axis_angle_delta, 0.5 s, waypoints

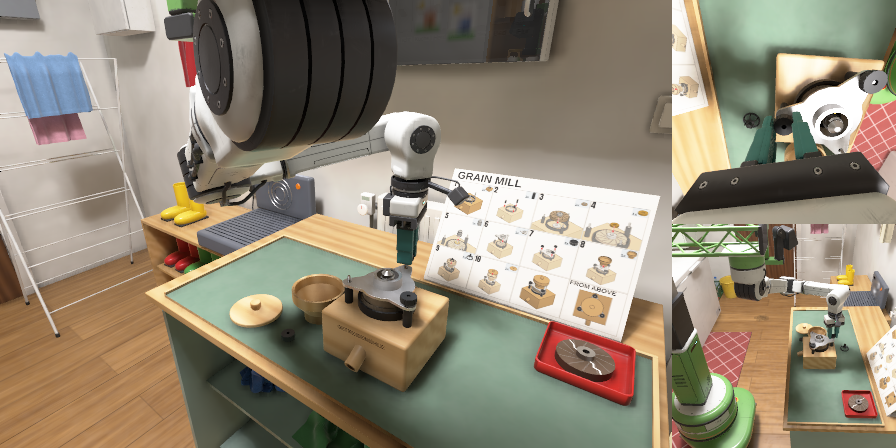R 737 94 184, 0 0 -100, -97 -24 0, 26. Camera 149 -194 516, 73 57 -38, 61 -79 -3

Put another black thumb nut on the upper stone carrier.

position: 0.0 0.0 -1.2; gripper: 1.6
